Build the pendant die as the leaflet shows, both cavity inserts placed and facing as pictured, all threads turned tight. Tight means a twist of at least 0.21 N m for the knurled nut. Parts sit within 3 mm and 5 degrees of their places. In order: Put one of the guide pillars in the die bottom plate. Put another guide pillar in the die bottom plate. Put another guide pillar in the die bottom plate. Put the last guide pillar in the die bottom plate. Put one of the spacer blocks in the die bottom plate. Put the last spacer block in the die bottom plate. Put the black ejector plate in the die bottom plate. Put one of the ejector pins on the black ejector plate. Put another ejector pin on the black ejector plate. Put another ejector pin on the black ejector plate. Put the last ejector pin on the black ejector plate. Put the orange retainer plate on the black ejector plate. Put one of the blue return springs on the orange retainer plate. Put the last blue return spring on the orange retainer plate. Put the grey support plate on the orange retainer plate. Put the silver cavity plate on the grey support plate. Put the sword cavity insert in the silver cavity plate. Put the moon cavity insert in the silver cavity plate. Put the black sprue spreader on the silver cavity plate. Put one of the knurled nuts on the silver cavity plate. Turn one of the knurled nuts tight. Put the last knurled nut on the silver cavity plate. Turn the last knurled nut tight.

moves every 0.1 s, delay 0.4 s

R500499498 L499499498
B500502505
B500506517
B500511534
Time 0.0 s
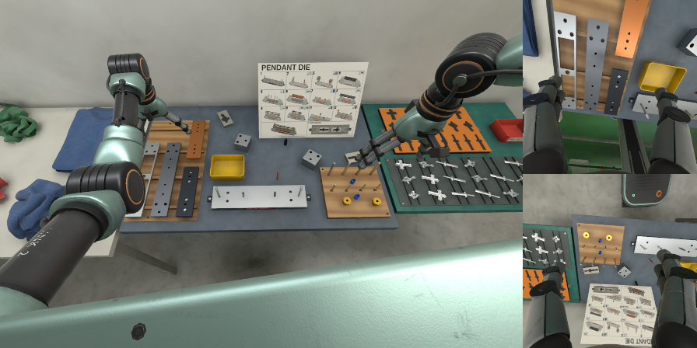C560 R578610326500600500401500486126t500425646i512574647m488574647e620505277 L422646374500600500599500514126t500575645i512426647m488426647e433592295

B500515549
B499519560
B499521567
B499522569
B499520563
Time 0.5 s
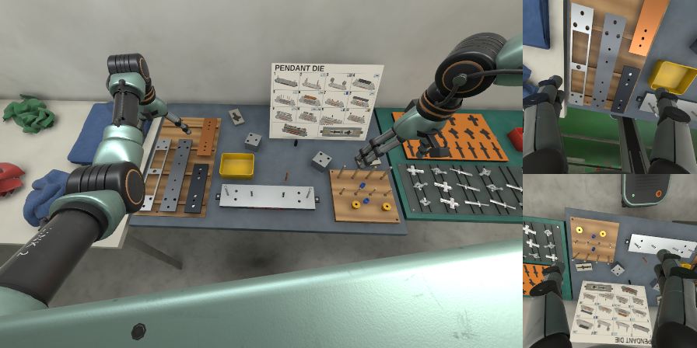C560 R578611326499600500401499486126t500425646i512574647m488574647e620505275 L421646374499600500599501514126t500575645i512426647m488426647e433592296

B499518557
B499513544
L502498499 B500508527
hold
hold
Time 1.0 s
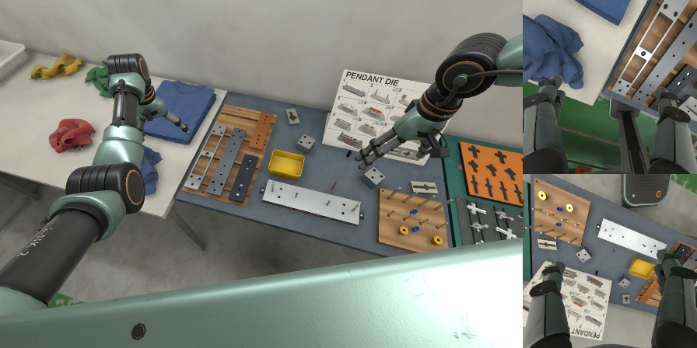C560 R579610326500600500401500486126t500425646i512574647m488574647e623505273 L422646373500600500599500514126t500575645i512426647m488426647e436592296

hold
hold
hold
hold
hold
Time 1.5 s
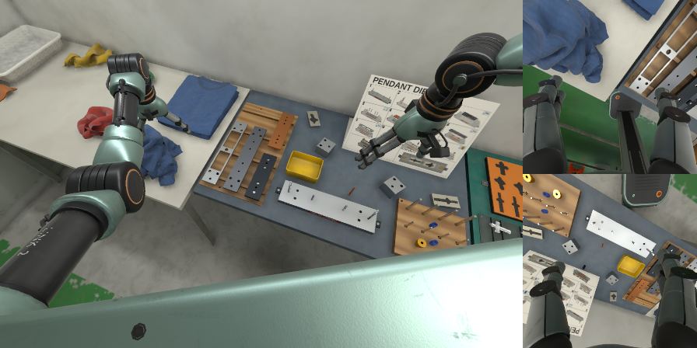C560 R579610326500600500401500486126t500425646i512574647m488574647e620505277 L422646374500600500599500514126t500575645i512426647m488426647e433592295

R499500498500500501500
R498501497499501503500
R496502496497502505500
R493504494496503507500
R489505493496504510500
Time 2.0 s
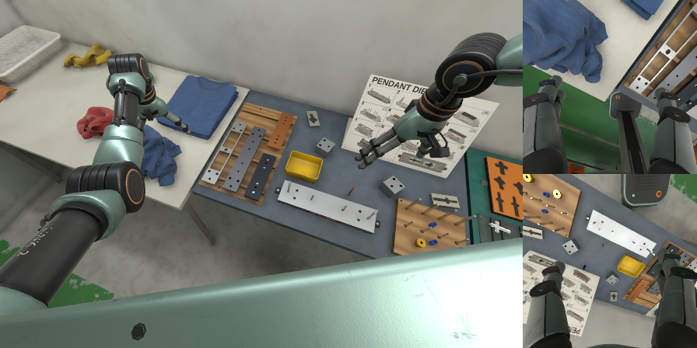C560 R579610326500600500401500486126t500425646i512574647m488574647e621505277 L422646374500600500599500514126t500575645i512426647m488426647e433592295

R486505493495505514500
R484504494494506516500
R482504494493507519500
R480503495493508521500
R479501498493509523500
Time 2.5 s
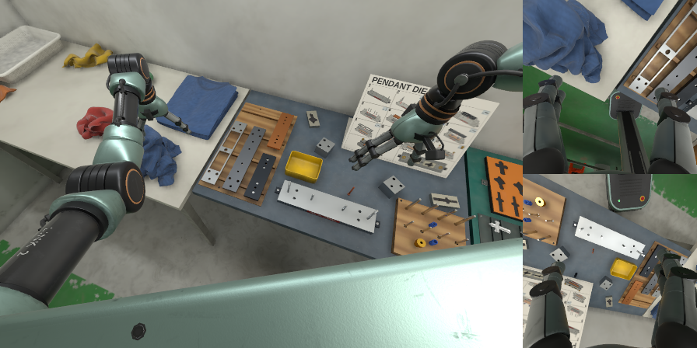C560 R574613324486599494401485492126t500425646i512574647m488574647e624509276 L422646374500600500599500514126t500575645i512426647m488426647e433592295

R478498501494510525500
R479496504495512527500
R483493507496514528500
R488491512497516530500
R494490516498517530500e509540481
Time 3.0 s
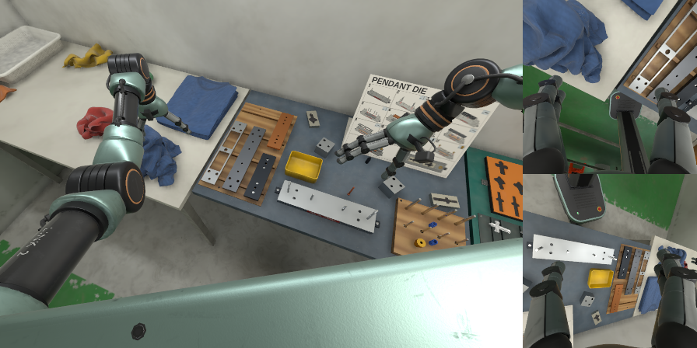C560 R562614323448584487415449510126t500425646i512574647m488574647e631523273 L422646374500600500599500514126t500575645i512426647m488426647e433592295

R500490519499520529500e506542481
R507492522500522528500e504543477
R515494523500524527500e501543475
R523498522500525525500e498542475
R531503521500527524500e495540473
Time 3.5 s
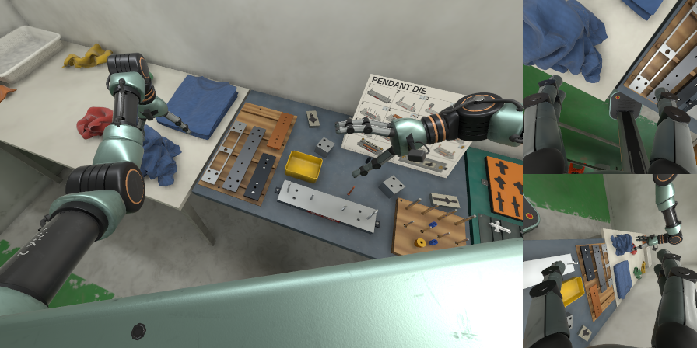C560 R555610331410544504459415533126t500425646i512574647m488574647e637544266 L422646374500600500599500514126t500575645i512426647m488426647e433592295

R538509519500528522500
R542514515499528519500
R545519510498529517500
R545524505497528515500
R544528500497526513500
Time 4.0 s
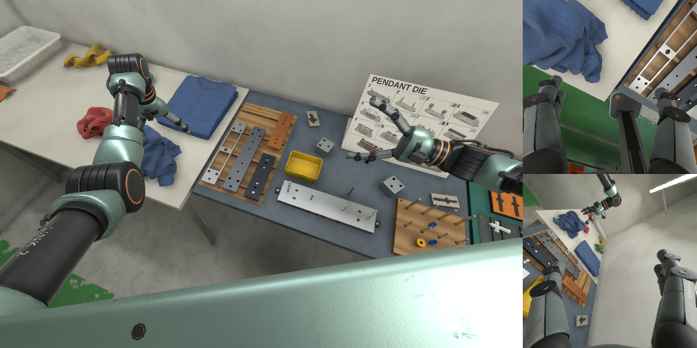C560 R567609345412500547520410538126t500425646i512574647m488574647e637566253 L422646374500600500599500514126t500575645i512426647m488426647e433592295

R542529495496524511500
R538529491495522509500
R534529489495520507500
R528527488496517506500
R524524487496515505500
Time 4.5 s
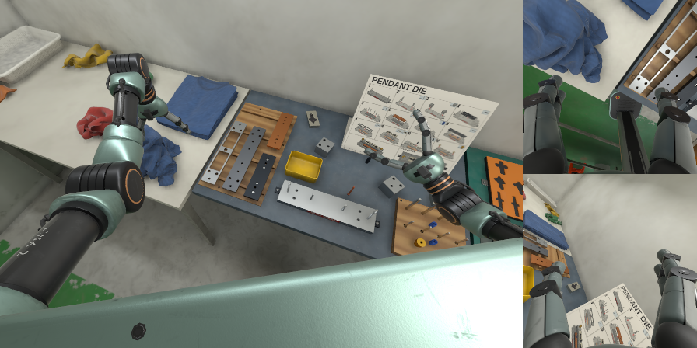C560 R593622350449482584560423520126t500425646i512574647m488574647e631584238 L422646374500600500599500514126t500575645i512426647m488426647e433592295

R519519488496512504500
R513514490497509503500
R507508494498505501500
R503503497499502500500
hold
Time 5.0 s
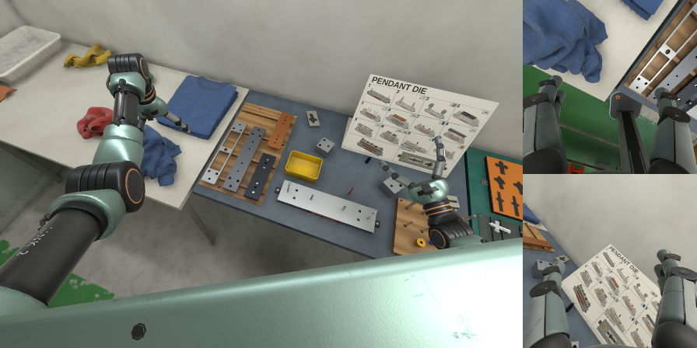C560 R610637345481486597573432504126t500425646i512574647m488574647e624592228 L422646374500600500599500514126t500575645i512426647m488426647e433592295

R499499499
hold
hold
hold
hold
R498497498
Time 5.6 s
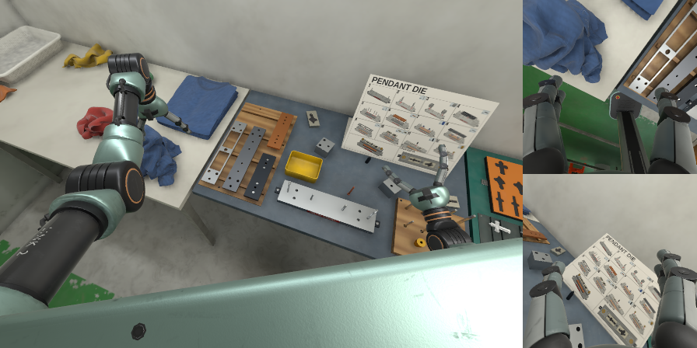C560 R614641343487488598575434501126t500425646i512574647m488574647e623594226 L422646374500600500599500514126t500575645i512426647m488426647e433592295

hold
R499498498
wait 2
R505506493499504505500t500508500i500492500m500492500
R511515487497509511500t500512500i500488500m500488500
R515521483495514517500t500511500i500489500m500489500
R517523481495518522500t500509499i500490499m500490499
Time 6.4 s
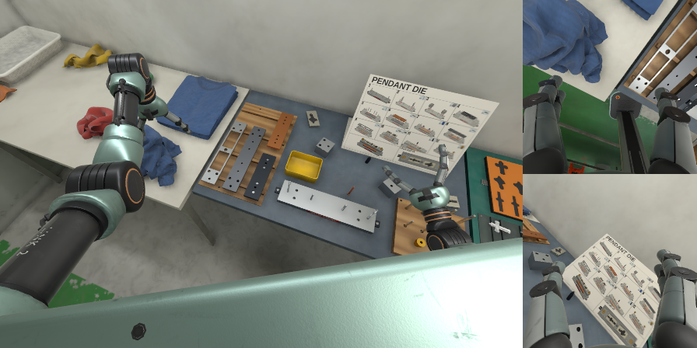C560 R613640343487488598575434501126t500425646i512574647m488574647e623593226 L422646374500600500599500514126t500575645i512426647m488426647e433592295

R517524481497520525500t500507500i500489500m500489500
R516525482498521527500t500506500i500489500m500489500
R517525482500521527500t500506500i500488500m500488500
R518526482501519525500t500507500i500489500m500489500
R516527484502515519500t500507500i500489500m500489500
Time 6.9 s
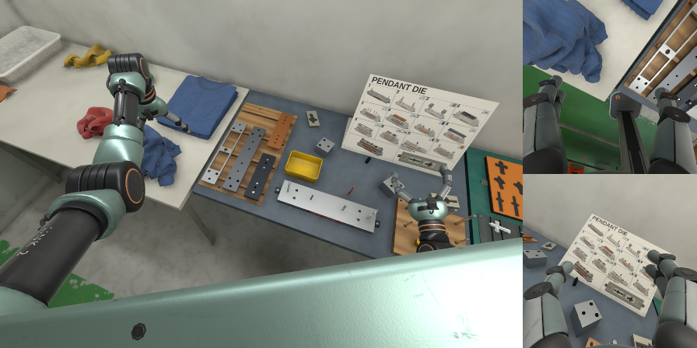C560 R621650335513495599589457486102t500439646i512559647m488559647e618598221 L422646374500600500599500514126t500575645i512426647m488426647e433592295

R513525488502510512500t500508500i500488500m500488500
R507515493501505506500t500508500i500488500m500488500
R502504497500502502500t500509500i500488500m500488500
Rt500509500i500488500m500488500
Rt500509500i500488500m500488500
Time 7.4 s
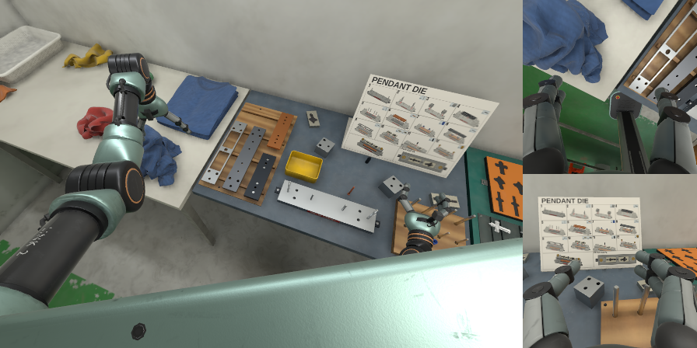C560 R631665327544506589590497456076t500449646i512542647m488542647e608606217 L422646374500600500599500514126t500575645i512426647m488426647e433592295

Rt500512500i500489500m500489500
Rt500512500i500494500m500494500
Rt500512500i500496500m500496500
Rt500509500i500499500m500499500
Rt500508498i500493498m500493498
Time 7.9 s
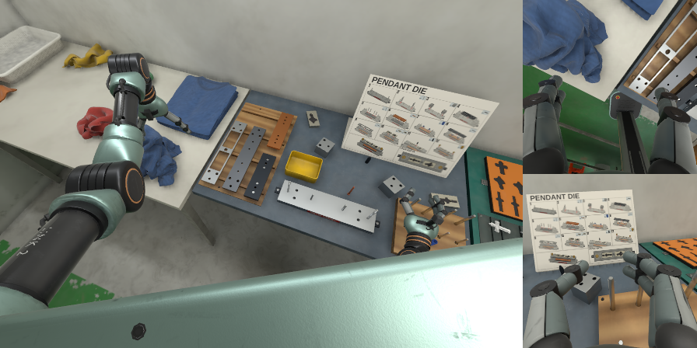C560 R633668326547507588588500453046t500462646i512525647m488525647e605608217 L422646374500600500599500514126t500575645i512426647m488426647e433592295

Rt500504500i500499500m500499500
Rt500506498i500496499m500496499
Rt500512496i500493497m500493497
Rt500501500i500502500m500502500
Ri500504501m500504501
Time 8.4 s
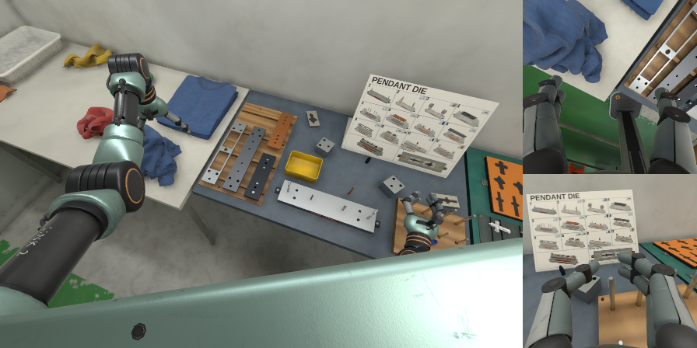C560 R633668326547507588588500453023t500477645i512517646m488517646e605608217 L422646374500600500599500514126t500575645i512426647m488426647e433592295

hold
hold
R500512499
R500525498
R499526499
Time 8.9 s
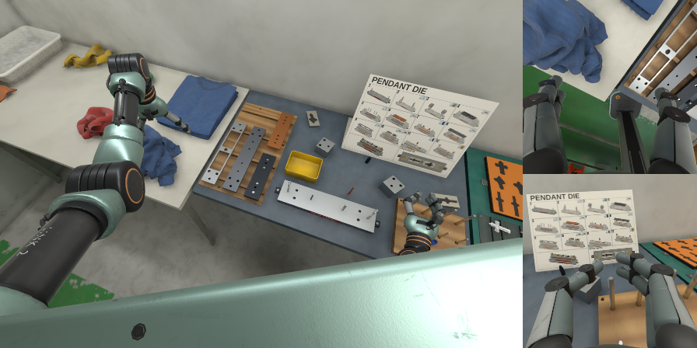C560 R633668326547507588588500453019t500481645i512517646m488517646e605608217 L422646374500600500599500514126t500575645i512426647m488426647e433592295

R499520499
R499511499
hold
hold
hold
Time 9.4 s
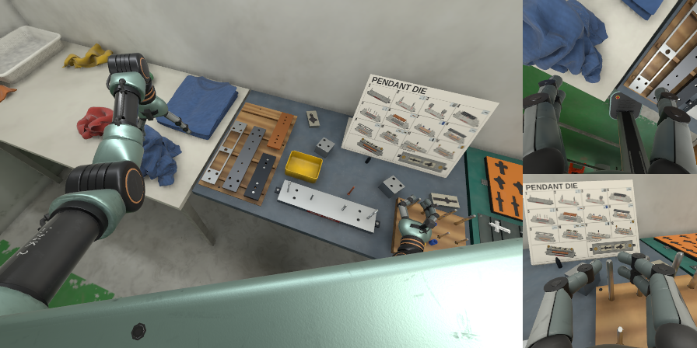C560 R633677326547507588588500453021t500480645i512519646m488519646e600613221 L422646374500600500599500514126t500575645i512426647m488426647e433592295

R500499499
hold
Rt500504500i500495500m500495500
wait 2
Rt500504500i500495500m500495500
Rt500504500i500495500m500495500
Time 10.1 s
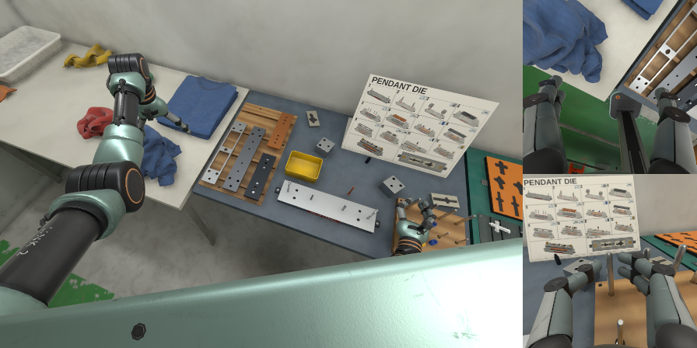C560 R633679325547507588588500453021t500480645i512519646m488519646e598614222 L422646374500600500599500514126t500575645i512426647m488426647e433592295

Ri500495500m500495500
Rt500504500i500495500m500495500
Rt500501500i500499500m500499500
Rt500505498i500497498m500497498
Rt500509496i500494497m500494497
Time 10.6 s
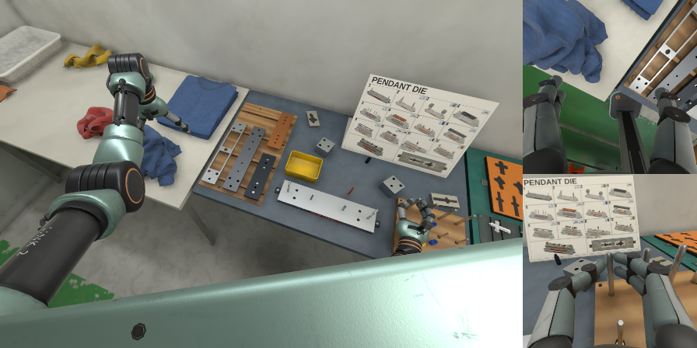C560 R633679325547507588588500453009t500486645i512512647m488512647e598614222 L422646374500600500599500514126t500575645i512426647m488426647e433592295

Rt500510495i500492496m500492496
hold
Rt500510496i500492497m500492497
hold
hold
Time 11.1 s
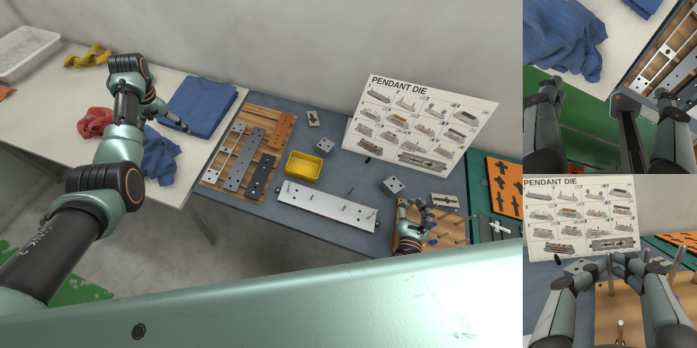C560 R633679325547507588588500453006t500487645i512510646m488510646e598614222 L422646374500600500599500514126t500575645i512426647m488426647e433592295

hold
hold
R500499499
R501499499
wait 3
R500486499
R497473500500499499500
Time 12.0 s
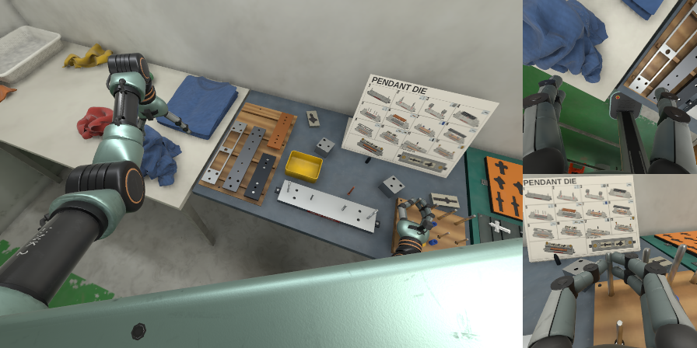C560 R633679325547507588588500453005t500488645i512510646m488510646e598614222 L422646374500600500599500514126t500575645i512426647m488426647e433592295

R484466502500497499500
R470466504500494500500
R457478507501489500500
R446489509501485500500
R443498510500482500500
R442500510500479499500
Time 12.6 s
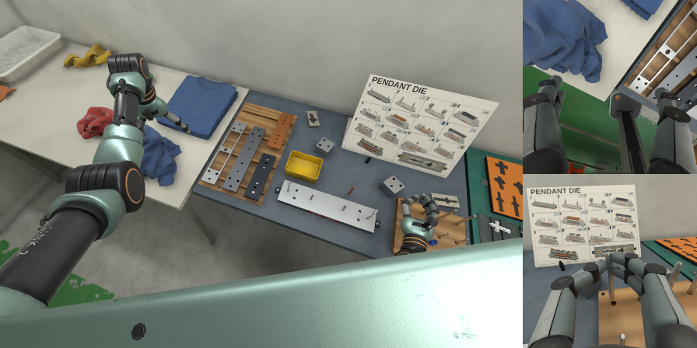C560 R630670326545507589589499455005t500488645i512510646m488510646e603609217 L422646374500600500599500514126t500575645i512426647m488426647e433592295

R442501510501476500500
R445501510500476500500
R447501510500477500500
R451501509500478500500
R452502509500479500500
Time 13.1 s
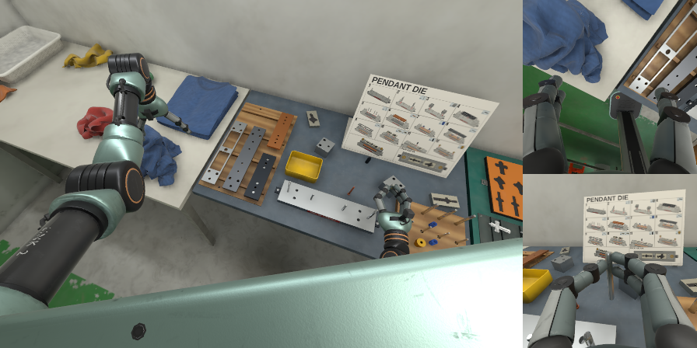C560 R603664331519507598598499481005t500488645i512510646m488510646e599610212 L422646374500600500599500514126t500575645i512426647m488426647e433592295

R452502509500479500500
R449501510499479500500
R447501511499480500500
R444503511500481500500
R444506510499483500500
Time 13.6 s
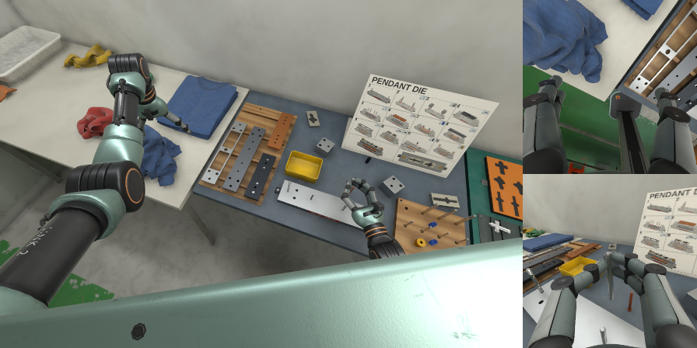C560 R574665337479506598598499521005t500488645i512510646m488510646e593615216 L422646374500600500599500514126t500575645i512426647m488426647e433592295

R456513508499488500500
R475522504499493500500
R488520501
R496510500
R500503499
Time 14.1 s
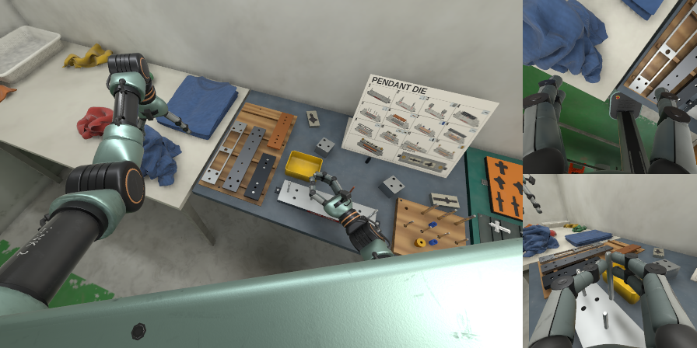C560 R544667343448506585585499552005t500488645i512510646m488510646e581622225 L422646374500600500599500514126t500575645i512426647m488426647e433592295

hold
hold
hold
hold
R499500499500500501500
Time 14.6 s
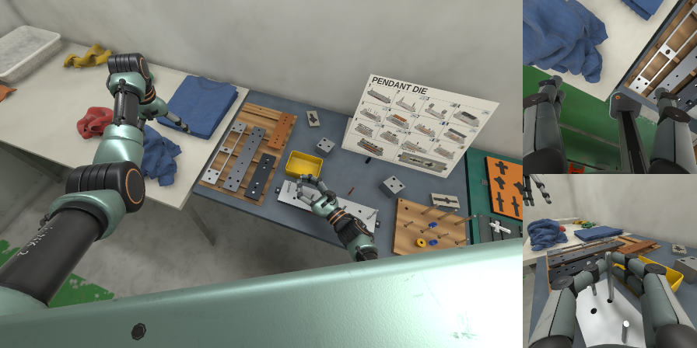C560 R537674344443507582582499557005t500488645i512510646m488510646e576625231 L422646374500600500599500514126t500575645i512426647m488426647e433592295

R498501498
R498500498500500501500
hold
R500500499
R500502499
R500502499
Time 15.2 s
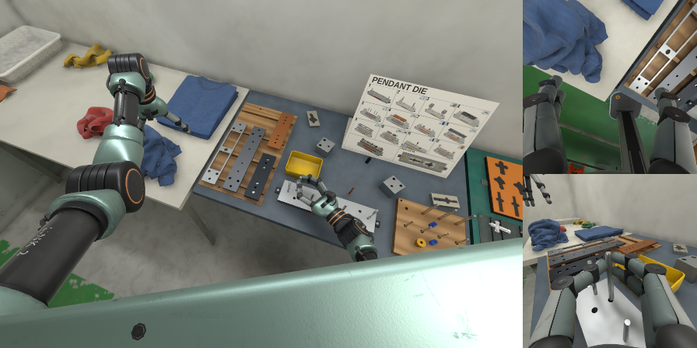C560 R537675344443507582582500558005t500488645i512510646m488510646e575625231 L422646374500600500599500514126t500575645i512426647m488426647e433592295

R500501499
R500500499
R500500499
R500500499
R500501499
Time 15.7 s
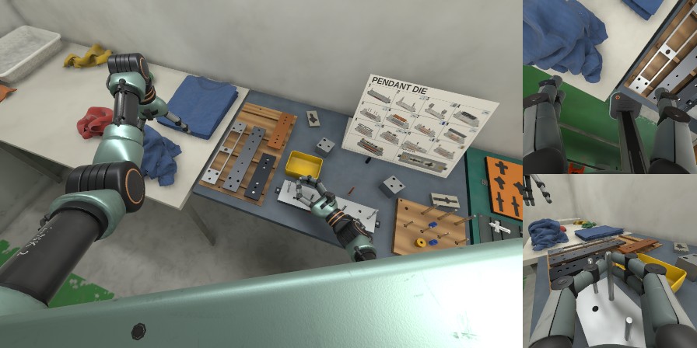C560 R537676344443506582582500558005t500488645i512510646m488510646e575625231 L422646374500600500599500514126t500575645i512426647m488426647e433592295

hold
R500501499
R500502499
R500503499
R500504499
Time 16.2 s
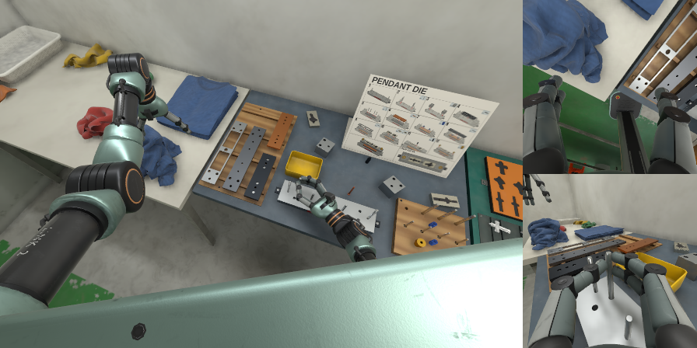C560 R537677344443506582582500558005t500488645i512510646m488510646e575625232 L422646374500600500599500514126t500575645i512426647m488426647e433592295

R500505499
R499504499
R499502499
hold
hold
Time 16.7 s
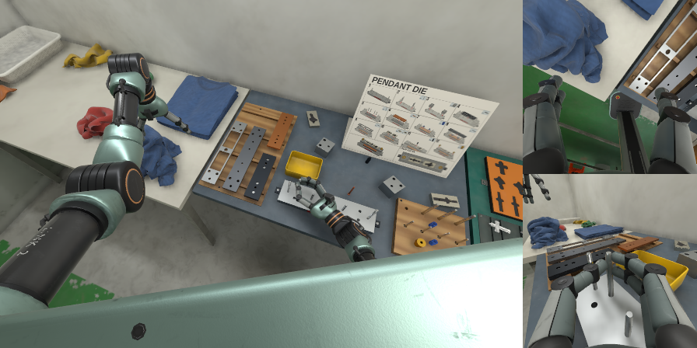C560 R537679344443506582582500558005t500488645i512510646m488510646e574626233 L422646374500600500599500514126t500575645i512426647m488426647e433592295

Rt500505498i500496499m500496499
Rt500501500i500499500m500499500
Rt500499500i500501500m500501500
Rt500497500i500503500m500503500
Rt500496499i500504499m500504499
Rt500493500i500507500m500507500
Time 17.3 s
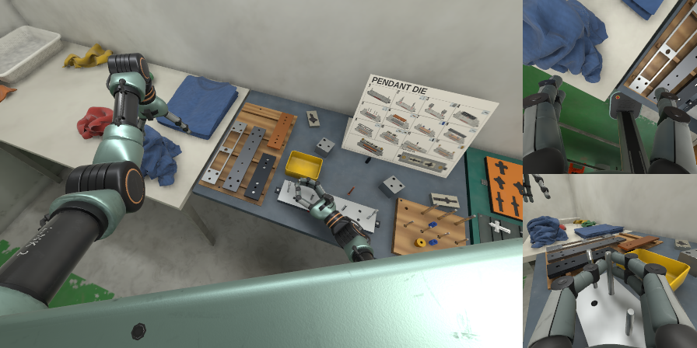C560 R537680344443506582582500558005t500488645i512510646m488510646e574626234 L422646374500600500599500514126t500575645i512426647m488426647e433592295

Rt500495500
Ri500505500m500505500
hold
hold
hold
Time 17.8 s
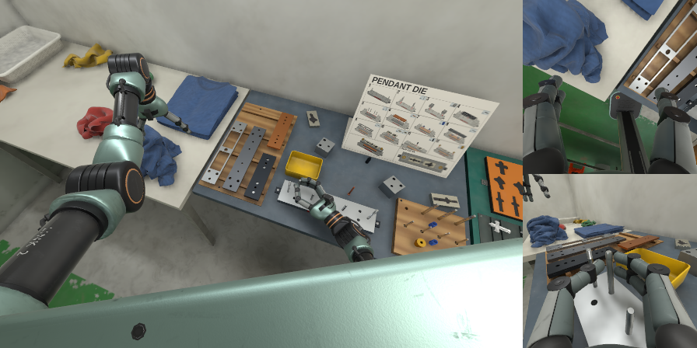C560 R537680344443507582582500558014t500483645i512514646m488514646e574626234 L422646374500600500599500514126t500575645i512426647m488426647e433592295

hold
R500486499
R502471499
R508459497500501500500
R518456494500503500500
R535466490501507500500
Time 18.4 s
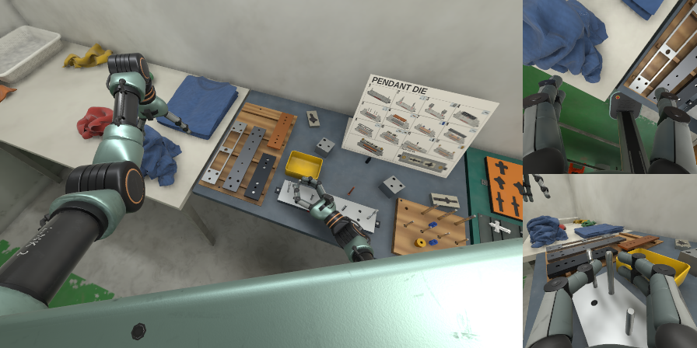C560 R537680344443506582582500558022t500480645i512519646m488519646e574626234 L422646374500600500599500514126t500575645i512426647m488426647e433592295

R549482488501511500500
R554494487501514500500
R554499487501516501500
R552502487501517500500
R552502488500519500500
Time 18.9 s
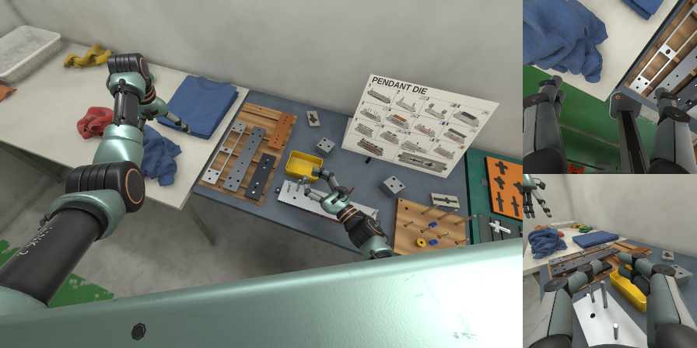C560 R545661342447507584585500553022t500480645i512519646m488519646e585620222 L422646374500600500599500514126t500575645i512426647m488426647e433592295

R553501487500520500500
R555501487501521500500
R556502487501522499500
R558503487500523499500
R559503486500523499500
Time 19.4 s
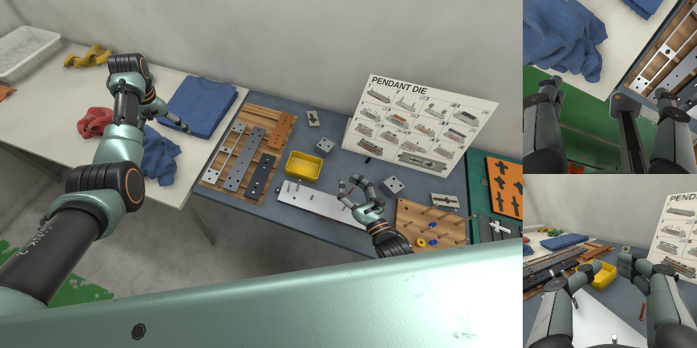C560 R574660336472507596596501528022t500480645i512519646m488519646e599611215 L422646374500600500599500514126t500575645i512426647m488426647e433592295

R560502486500523499500
R559502486500521500500
R560502486500520500500
R560502486500518499500
R558504487500516499500
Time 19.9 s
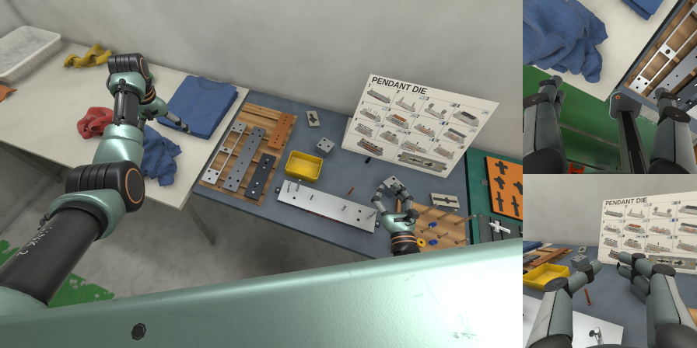C560 R605661329509507599600500491022t500480645i512519646m488519646e606604212 L422646374500600500599500514126t500575645i512426647m488426647e433592295

R547510489500512499500
R533516492500508499500
R517514494
R505506497500502500500
hold
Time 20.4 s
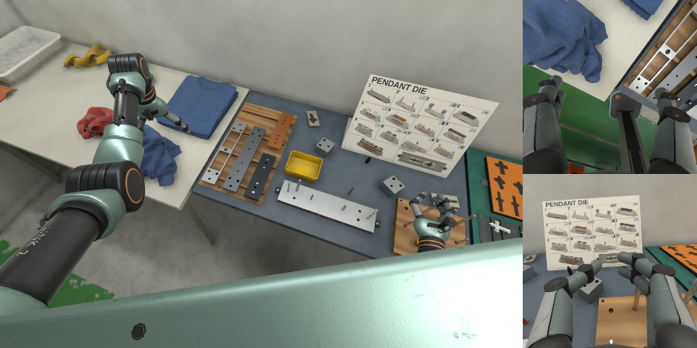C560 R636663323540507591592500460022t500480645i512519646m488519646e614599215 L422646374500600500599500514126t500575645i512426647m488426647e433592295

hold
R500512499
R501524499501501500500
R500526499
R499520500
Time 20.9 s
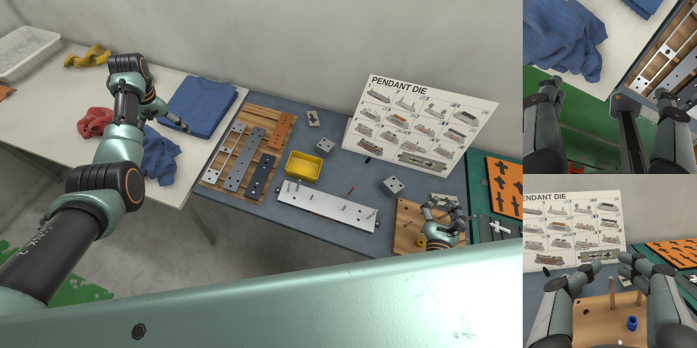C560 R645668321546507588589500454022t500480645i512519646m488519646e612603218 L422646374500600500599500514126t500575645i512426647m488426647e433592295

R499511499
hold
hold
hold
Rt500503500i500497500m500497500
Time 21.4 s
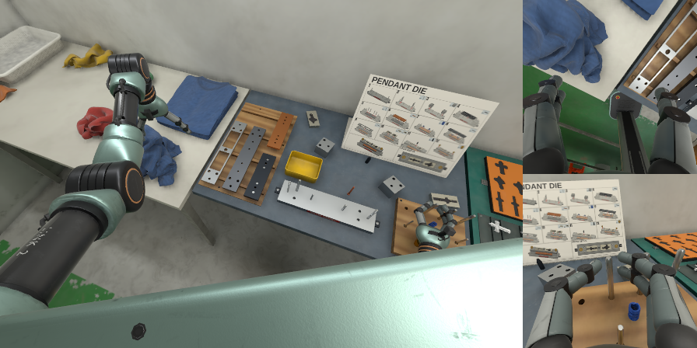C560 R646678321547506588588500453022t500480645i512519646m488519646e604611223 L422646374500600500599500514126t500575645i512426647m488426647e433592295

Rt500504500i500496500m500496500
Ri500496500
Rt500504500i500496500m500496500
Rt500504500i500496500m500496500
Rt500504500i500496500m500496500
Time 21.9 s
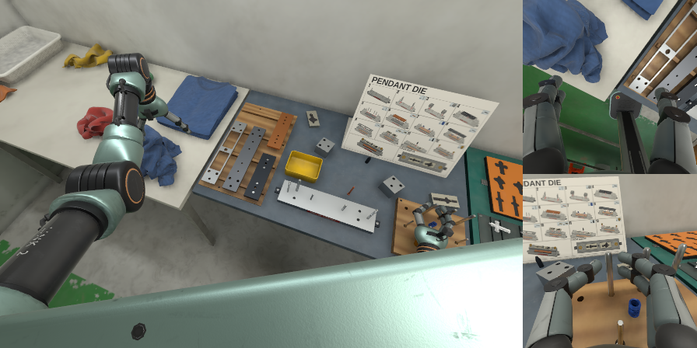C560 R646679321547506588588500453021t500480645i512519646m488519646e604612224 L422646374500600500599500514126t500575645i512426647m488426647e433592295

Rt500504500i500496500m500496500
Rt500504500i500495500m500496500
Rt500499500i500501500m500495500
Rt500503499i500497499m500498499
Rt500508496i500495497m500496497
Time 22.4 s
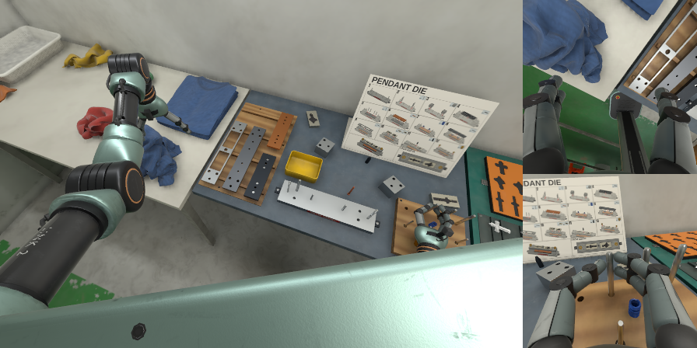C560 R646679321547506588588500453009t500487645i512513646m488513646e604611224 L422646374500600500599500514126t500575645i512426647m488426647e433592295

Rt500512495i500492497m500494497
Rm500493497
hold
Rt500509496
Ri500492497
